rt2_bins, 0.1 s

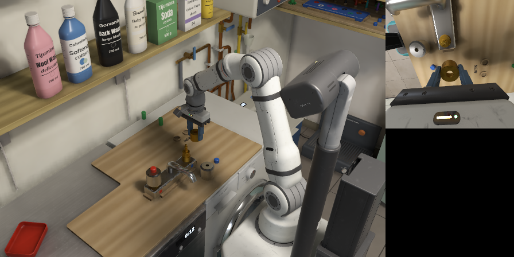R 517 -107 135, -1 1 -100, 100 -4 -2, 41. Base. Camera -306 886 1147, 51 -61 -61, -77 -64 0

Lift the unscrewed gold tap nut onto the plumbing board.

0 126 122 119 128 127 91 182 128 128 128
